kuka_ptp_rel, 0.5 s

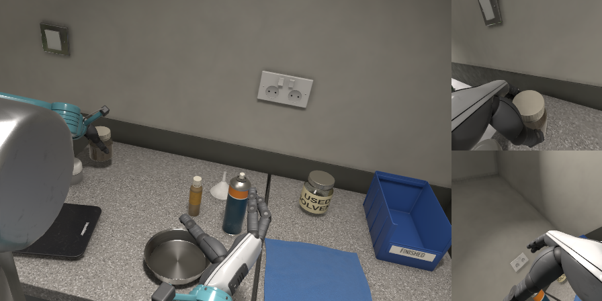R joints 44 22 -52 136 -21 -44 131, 452 45 279, 26 96 13, 90 -29 33, 96, tips 15 -12 123, 21 106 124, 4 106 125. L joints 55 103 -60 114 -139 63 -42, 444 621 81, 56 3 -83, 6 -100 0, 60, tips 15 -10 124, 21 -84 126, 4 -85 126. Torso joints 246. Camera 157 -303 662, 55 66 -52, 81 -57 13

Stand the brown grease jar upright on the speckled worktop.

L: PTP_REL {A1 0.13, A2 -10.60, A3 6.06, A4 11.99, A5 -3.92, A6 16.14, A7 2.28}
L: GRIP(44.8)
